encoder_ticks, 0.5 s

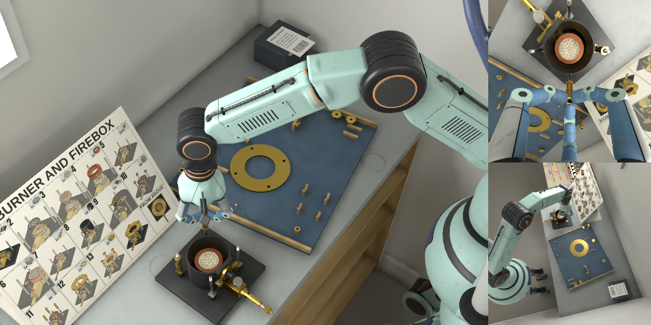R joints -38 41 75 -3 60 25, 469 377 139, -1 1 -100, 97 26 0, 7, tips 0 -12 132, 10 5 132, -10 6 132. Torso joints 308. Base. Camera -48 901 1229, 39 -49 -78, -79 -61 0
1612,2518,2898,2014,2727,2329,7,0,-12,132,10,5,132,-10,6,132,308,0,0,2048

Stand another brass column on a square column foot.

1612,2523,2900,2014,2718,2329,0,0,-7,129,2,1,126,-3,1,126,308,0,0,2048
